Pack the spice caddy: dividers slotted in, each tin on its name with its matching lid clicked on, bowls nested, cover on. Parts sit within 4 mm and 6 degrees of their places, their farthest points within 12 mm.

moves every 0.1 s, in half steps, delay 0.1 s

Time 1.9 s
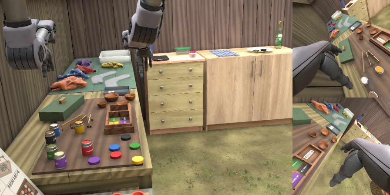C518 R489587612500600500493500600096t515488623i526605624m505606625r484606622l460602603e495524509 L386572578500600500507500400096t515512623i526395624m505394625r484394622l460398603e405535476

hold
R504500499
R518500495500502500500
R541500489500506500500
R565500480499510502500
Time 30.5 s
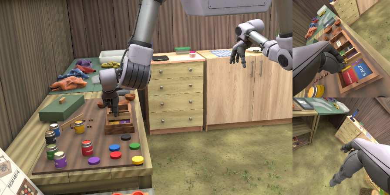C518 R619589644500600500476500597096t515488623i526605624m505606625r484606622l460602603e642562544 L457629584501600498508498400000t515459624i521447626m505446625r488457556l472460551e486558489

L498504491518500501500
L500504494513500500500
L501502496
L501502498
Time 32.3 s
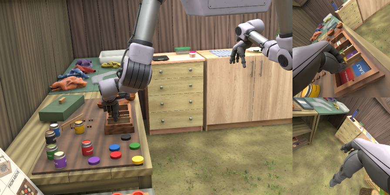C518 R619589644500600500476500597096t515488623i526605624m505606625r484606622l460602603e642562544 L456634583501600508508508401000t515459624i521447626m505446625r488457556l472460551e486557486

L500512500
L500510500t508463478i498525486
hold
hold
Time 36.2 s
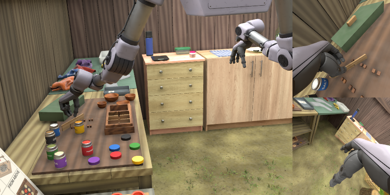C518 R619589644500600500476500597096t515488623i526605624m505606625r484606622l460602603e642562544 L401633601500600500589500454015t515468624i522438626m505438625r489460566l473463560e471555531

L502532501
L500530500t500499500i500503499m500501500
L500520500t500496500i499506499m500504500
L500510500i500505500
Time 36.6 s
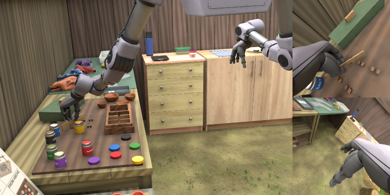C518 R619589644500600500476500597096t515488623i526605624m505606625r484606622l460602603e642562544 L401639601500600500589500455012t515467624i522441625m505439625r489460566l473463560e472554536

Lt500496500i500503500m500505500
Lt500496500i500504500m500505500
Li500504500m500505500
Lt500496500i500504500m500505500
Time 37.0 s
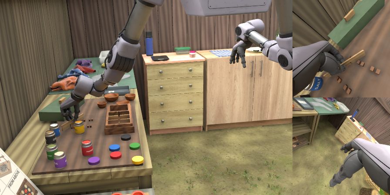C518 R619589644500600500476500597096t515488623i526605624m505606625r484606622l460602603e642562544 L401639601500600500589500455003t515463624i521445625m505445625r489460566l473463560e472554537

Lt500499500i500501500m500501500
Lt502484494i499507497m500506496r500500498l500500499
Lt504469485i499514493m500513492r500500497l500500497
Lt506461476i498520489m500518488
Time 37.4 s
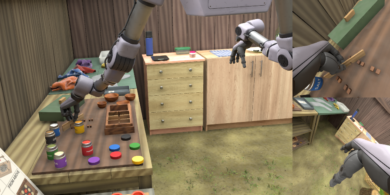C518 R619589644500600500476500597096t515488623i526605624m505606625r484606622l460602603e642562544 L401639601500600500589500455000t515461624i521446625m505447625r489460565l473462559e472554537

L500490500t506463478r500500497l500500497
L500476500t506463478i498521489m500519488r500500497l500500498
L502452499l500500498
L511426499498498499500r500500497l500500498
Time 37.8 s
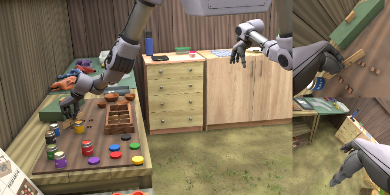C518 R619589644500600500476500597096t515488623i526605624m505606625r484606622l460602603e642562544 L401634601500600500589500455000t514459623i521446625m505447624r489460561l473462555e472555532

L535420496499492498500
L566438491498484493500r500499497l500499498
L593464484497478491500
L601486483497474491500
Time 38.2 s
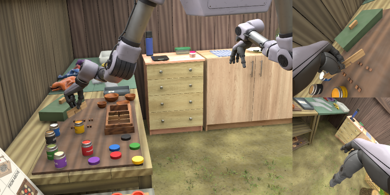C518 R619589644500600500476500597096t515488623i526605624m505606625r484606622l460602603e642562544 L414621599503600499593497464000t514459623i521446625m505447624r488459558l473462553e476559520

L603498483499474489500i498522489r500499498l500499498
L603502483499474489500
L605504484499474489500
L608504483499472489500
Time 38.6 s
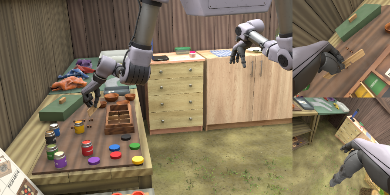C518 R619589644500600500476500597096t515488623i526605624m505606625r484606622l460602603e642562544 L436620595510599500598490483000t514459623i521446625m505447624r488458556l472461551e490563516

L606506482499474489500
L597512483499476489500
L577522488500482492500
L542530494501490496500
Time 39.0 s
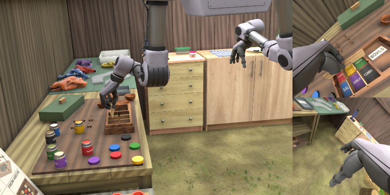C518 R619589644500600500476500597096t515488623i526605624m505606625r484606622l460602603e642562544 L456623591517599502599483500000t514459623i521446625m505447624r488458556l472461551e506565515

L513528498
hold
L500504500
hold
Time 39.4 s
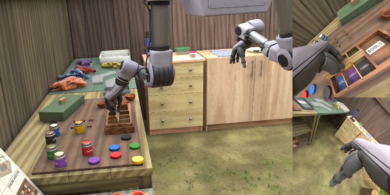C518 R619589644500600500476500597096t515488623i526605624m505606625r484606622l460602603e642562544 L458626591517598503598483501000t514459623i521446625m505447624r488458556l472461551e508566515

hold
hold
L500500500500498500500t507464479m500519489r500499500l500499500
L500504500
L502508501501496498500
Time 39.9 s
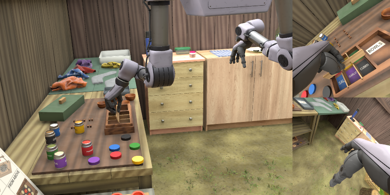C518 R619589644500600500476500597096t515488623i526605624m505606625r484606622l460602603e642562544 L458627590517598503598483502000t515459623i521446625m505447625r488457556l472460551e508566515

L502510501
L500508500
L498506499
L498504499
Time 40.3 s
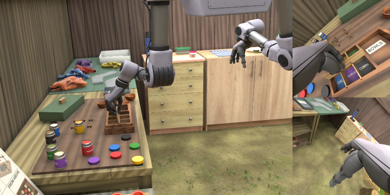C518 R619589644500600500476500597096t515488623i526605624m505606625r484606622l460602603e642562544 L458629591518598503598482503000t515459623i521446625m505447625r488457556l472460551e507566515

L498502499
L498502499499500502500
L498500499500500508500
L502500501500500515500
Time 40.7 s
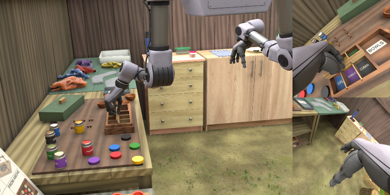C518 R619589644500600500476500597096t515488623i526605624m505606625r484606622l460602603e642562544 L457629590516599503599484503000t515459623i521447625m505447625r488457556l472460551e508566515

L508502502498500520500
L510502503497500524500
L512502502499500525500
L511502497500500521500
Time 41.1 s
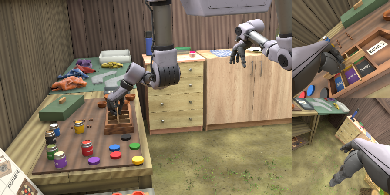C518 R619589644500600500476500597096t515488623i526605624m505606625r484606622l460602603e642562544 L459629591499600502600501503000t515459623i521446625m505447625r488457556l472460551e514565516

L509504498499500516500
L506504500498500512500
hold
L502502501499500502500
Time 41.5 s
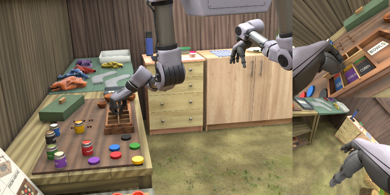C518 R619589644500600500476500597096t515488623i526605624m505606625r484606622l460602603e642562544 L460630591490600501599510503000t515459623i521446625m505447625r488457556l472460551e517565516

hold
hold
L500500500
hold
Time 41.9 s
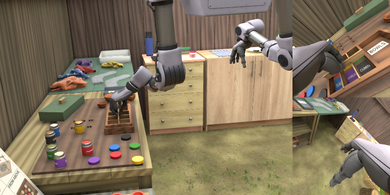C518 R619589644500600500476500597096t515488623i526605624m505606625r484606622l460602603e642562544 L460630591490599501599510503000t515459623i521446625m505447625r488457556l472460551e518565516

hold
L500504500
L500510500499500502500
L500512500
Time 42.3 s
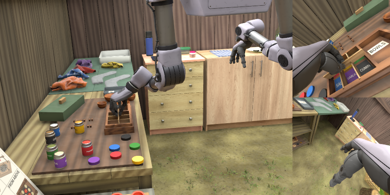C518 R619589644500600500476500597096t515488623i526605624m505606625r484606622l460602603e642562544 L459631591489599501599511503000t515459623i521446625m505447625r488457556l472460551e517565517

L502512501
L500512500
L500512500
L500512500
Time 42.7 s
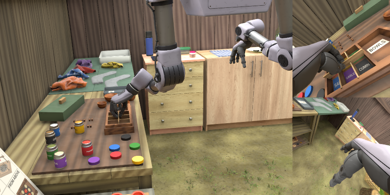C518 R619589644500600500476500597096t515488623i526605624m505606625r484606622l460602603e642562544 L459633591489599501599511503000t515459623i521446625m505447625r488457556l472460551e517565517

L502512501
L502512501
L500512500
L500512500
